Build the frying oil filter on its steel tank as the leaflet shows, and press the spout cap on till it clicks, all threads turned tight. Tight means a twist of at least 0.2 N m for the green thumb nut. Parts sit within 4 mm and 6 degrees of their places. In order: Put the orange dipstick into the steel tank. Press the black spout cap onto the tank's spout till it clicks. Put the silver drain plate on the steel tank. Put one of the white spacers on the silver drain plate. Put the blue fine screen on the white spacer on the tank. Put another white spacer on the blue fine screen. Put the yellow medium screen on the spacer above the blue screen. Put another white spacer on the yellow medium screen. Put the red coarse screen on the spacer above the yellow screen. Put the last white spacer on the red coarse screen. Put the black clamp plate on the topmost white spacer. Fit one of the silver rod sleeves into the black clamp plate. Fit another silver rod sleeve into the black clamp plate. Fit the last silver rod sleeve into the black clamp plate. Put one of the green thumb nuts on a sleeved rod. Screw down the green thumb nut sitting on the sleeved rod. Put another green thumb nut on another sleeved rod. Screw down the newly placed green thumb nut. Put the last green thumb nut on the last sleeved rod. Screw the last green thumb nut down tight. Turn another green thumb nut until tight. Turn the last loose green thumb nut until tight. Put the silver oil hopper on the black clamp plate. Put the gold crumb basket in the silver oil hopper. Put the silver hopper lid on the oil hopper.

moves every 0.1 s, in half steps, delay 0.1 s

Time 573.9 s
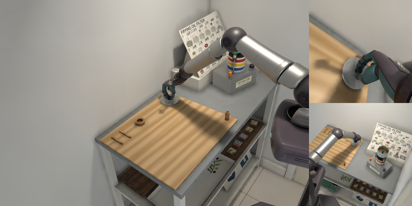C536 R504717564498600501428498569017t515530624i524561625m506562625r490540564l479540557e572607498

R502468500t502516495i498492498m500492497r500500497l501501498
R502460498m499491496r500500497l500500498
R502466498t501516495i498492497r500500497l500500498
Rt501519494i499490497m500490496l500500498
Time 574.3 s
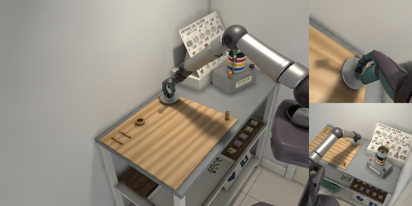C536 R504712564498600502428498569016t515530624i523560625m506562625r490540560l479540555e573603498

Rt501521493i499489496m500489495r500501497l500501498
Rt502524492i498488496m500488495l500501498
Ri498489496
R502496498r500501499l500501499
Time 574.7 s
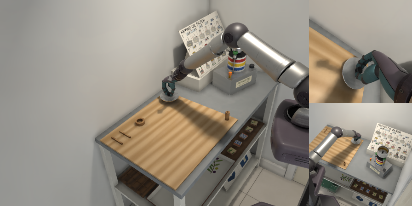C536 R504711564498600501428498569015t515530624i524559625m506562625r490541557l479541552e573603497

R502480498
R504452498
R508418501500502500500m499487494r499502499
R516390505500506500500
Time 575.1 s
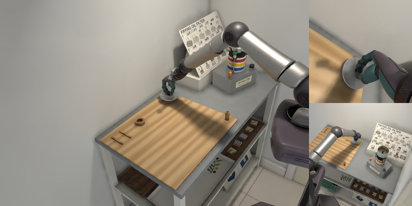C536 R504709564498600501428498569015t515531624i524559625m506562625r490541556l478542551e573601497

R529376508500510500500
R541372511500514500500
R557378516500516500500
R572388523500518500500
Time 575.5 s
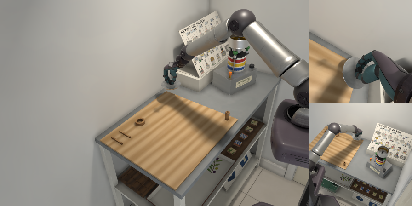C536 R508689566498600502431497573014t515531624i524559625m505562625r490543556l478542551e577587491

R587400529500520500500
R597412533500520498500
R605422534500518498500
R609428536500518500500
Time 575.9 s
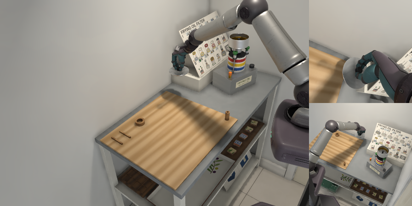C536 R524670571498600502441497581014t515531624i524559625m505562625r490543556l478542551e586572485

R611432538500518500500
R613432537500520500500
R613432537500520500500
R613432535500520500500
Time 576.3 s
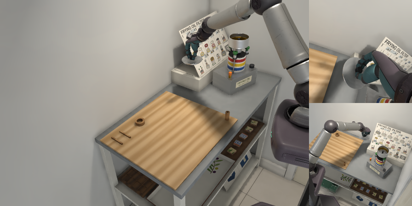C536 R543658578498600502451497587014t515531624i524559625m505562625r490543556l478542551e595565483

R613432535500518500500
R611432536498518500500
R611432538500518500500
R611432538500518500500t501523492
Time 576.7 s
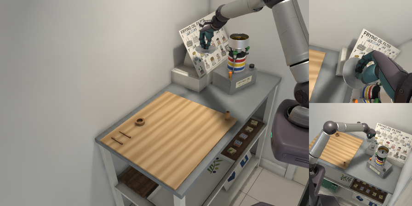C536 R562647584498600502461497592014t515531624i524559625m505562625r490543556l478542551e603561481

R613432535500520500500
R613432535500520500500
R613434535500518500500
R613438537500518498500
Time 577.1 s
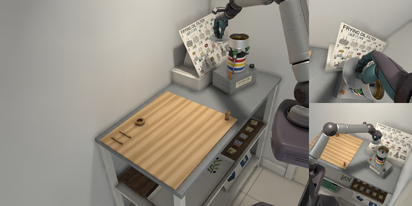C536 R579637590498600502470497595014t514531624i524559625m505562625r490543556l478542551e607559481

R615456537500516498500
R615484537500514500500
R597516531500510500500
R566542519
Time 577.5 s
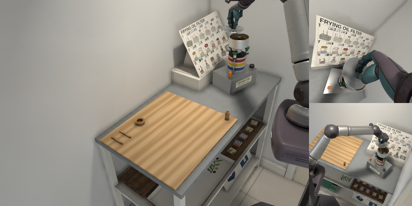C536 R601630598499600502480498598014t514531624i524559625m505562625r490543556l478542551e615561484

R533548507
R512532499502502500500
hold
hold
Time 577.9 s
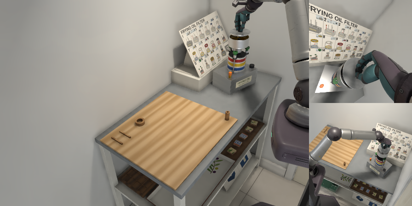C536 R607637600499600502482498598014t514531624i524559625m505562625r490543556l478542551e616562486

R500498496500500500500
hold
hold
hold
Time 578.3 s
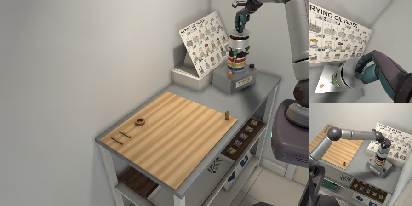C536 R607637600499600502483498598014t514531624i524559625m505562625r490543556l478542551e616562486

R502496496
hold
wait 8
R502498494i497489496m500486494
hold
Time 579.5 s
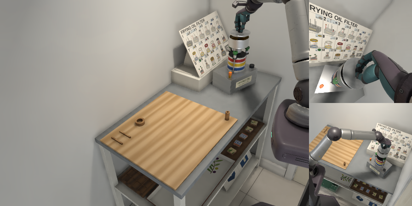C536 R607637600499600502483498598014t514531624i524559625m506562625r490543556l478542551e616562486

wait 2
R500496498
hold
R500498498
R498500496502500500500
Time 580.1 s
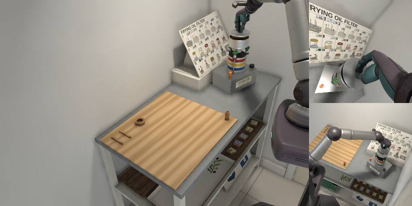C536 R607637600499600502483498598015t514531624i523559625m506562625r490543556l478542551e616562486

R496506496
R498512496
R500518498
R502520498
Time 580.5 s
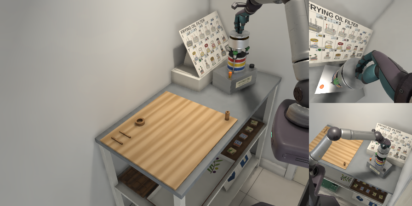C536 R606638600499600503482497598015t514531624i523559625m506562625r490543556l478542551e616562486

R502518498
R500514496
R500510496
hold
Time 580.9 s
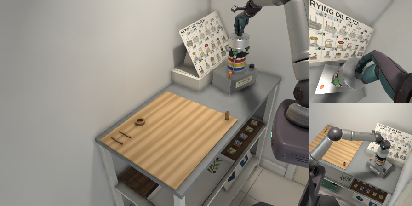C536 R606642600499600503483497598015t514531624i523559625m506562625r490543556l478542551e616563487

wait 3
Rt501518494i499492497m500489495
R502500496t500506498i500497499m500496498
Rt500499500i500501500m500501500
Rt500497500i499503500m500503500
Rt500495500i500505500m500505500
Rt500491500i500512500m500510500r500498504l501498502
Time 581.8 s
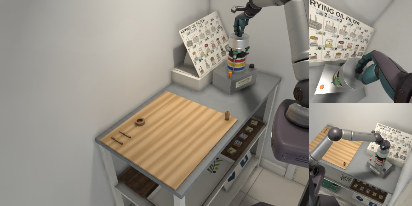C536 R606643600499600503483497598020t514528624i523561625m506565625r490543556l478542551e616563487

Rt501494500i500511500m500508500r500499504l500499503
Ri500507500m500504500r500498507l500498506
Ri500501500r500500504
Rr500500503l500500503
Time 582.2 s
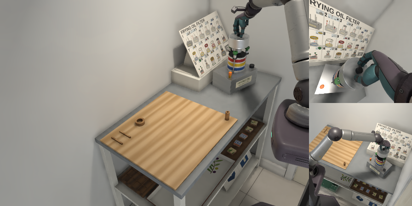C536 R606643600499600503483497598036t515521624i524573625m506573625r490541562l478540556e616563487

Rr500500502l501500502
Rr500500502
hold
Rr500499501l500500501
Rr500499501
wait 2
R502466496
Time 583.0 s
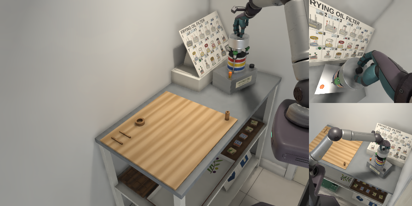C536 R606643600499600503483497598036t515521624i524572625m506573625r490540566l478539559e616563487

R501436490
R503408466
R507406437
R511418405
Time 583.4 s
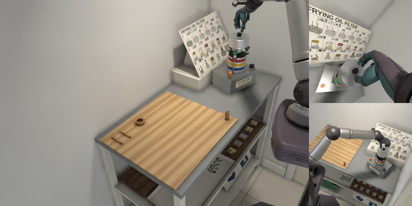C536 R606632597499600503483497598036t515521624i524572625m506573625r490540566l478539560e616561484

R511440389
R512460393
R509472411
R506484443
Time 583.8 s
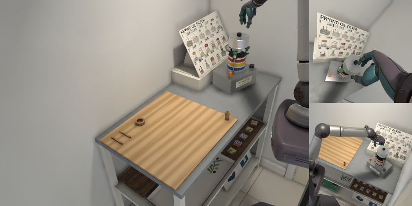C536 R608622580499600504483496598036t515521624i524572625m506573625r490540566l478539560e617550467

hold
hold
hold
R502498498
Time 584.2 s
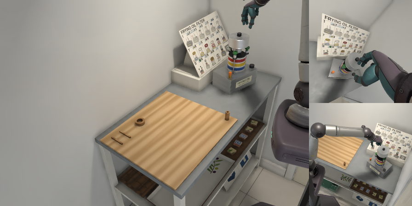C536 R608621575499600503483497598036t515521624i524572625m506573625r490540566l478539560e618547461

hold
hold
hold
hold
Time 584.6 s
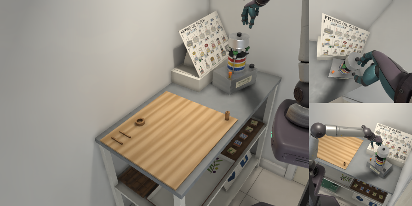C536 R608621575499600503483497598036t515521624i524572625m506573625r490540566l478539560e618547461

hold
hold
hold
hold
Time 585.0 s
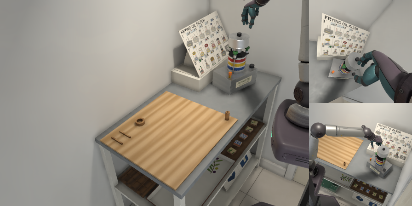C536 R608621575499600503483497598036t515521624i524572625m506573625r490540566l478539560e618547461

done
